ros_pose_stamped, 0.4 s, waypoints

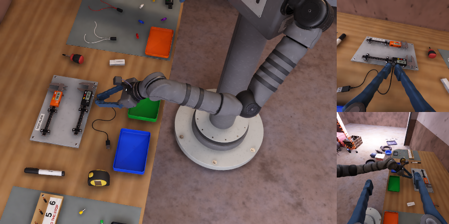R 424 -87 384, 55 64 -53, 82 -54 19, 124. L 719 -24 70, 59 -56 -59, -69 -72 0, 9. Camera 1030 728 1336, -33 -39 -86, -82 57 6
right_pose: {position: {x: 0.4236, y: -0.0870, z: 0.3840}, orientation: {x: -0.749, y: -0.454, z: -0.458, w: 0.150}}
right_gripper: {position: 0.1240}
left_pose: {position: {x: 0.7192, y: -0.0243, z: 0.0704}, orientation: {x: 0.826, y: -0.333, z: 0.422, w: 0.168}}
left_gripper: {position: 0.0094}

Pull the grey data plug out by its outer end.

right_pose: {position: {x: 0.4236, y: -0.0868, z: 0.3840}, orientation: {x: -0.749, y: -0.454, z: -0.458, w: 0.150}}
left_pose: {position: {x: 0.7469, y: 0.0495, z: 0.1608}, orientation: {x: 0.815, y: -0.372, z: 0.406, w: 0.184}}
left_gripper: {position: 0.0003}
